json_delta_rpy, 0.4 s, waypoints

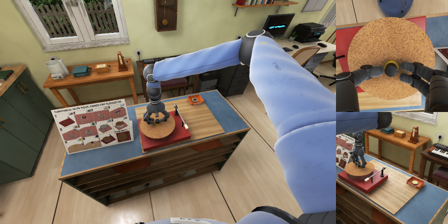R 728 -9 987, 0 0 -100, 1 100 0, 37, tips 0 -31 158, 15 29 160, -15 29 161. Base. Head -7 46. Camera 139 -14 1687, 69 -8 -72, -12 -99 0

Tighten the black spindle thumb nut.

{"arm": {"position": {"x": -0.6, "y": -0.6, "z": -1.2}, "rotation": {"roll": 0.1, "pitch": 0.1, "yaw": 45.3}, "grip": 0.25, "thumb": {"thumb_x": 0.0, "thumb_y": 0.2, "thumb_z": 0.1}, "index": {"index_x": 0.0, "index_y": 0.1, "index_z": -0.1}, "middle": {"middle_x": 0.0, "middle_y": 0.5, "middle_z": -0.1}}, "base": {"forward": 0.0, "left": -0.1, "turn_left": 0.0}}
